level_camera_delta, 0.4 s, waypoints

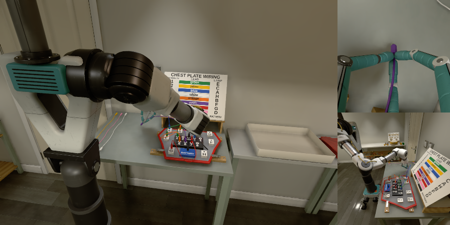R -157 630 1088, -38 87 30, 18 -25 95, 2, tips 0 -7 200, 7 4 201, -7 3 200. Base. Camera 1549, 1 46 89, 100 -2 0

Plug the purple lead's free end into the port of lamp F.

R579402467494493488498t500502500i495496498m504501500 B500500500
